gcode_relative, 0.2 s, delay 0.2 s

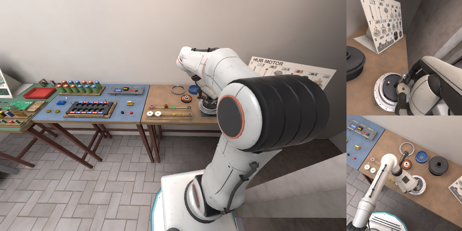R 505 -144 948, 14 -8 -99, -48 -87 0, 16, tips 25 40 154, 24 91 157, 9 64 90, -15 61 80, -31 59 73. Base. Head -9 49. Camera 18 144 1415, 65 -10 -75, -15 -99 0

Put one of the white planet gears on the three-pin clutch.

G91 G1 X-0.2 Y0.3 Z-6.5 A0.0 B0.0 C0.0 S1.2
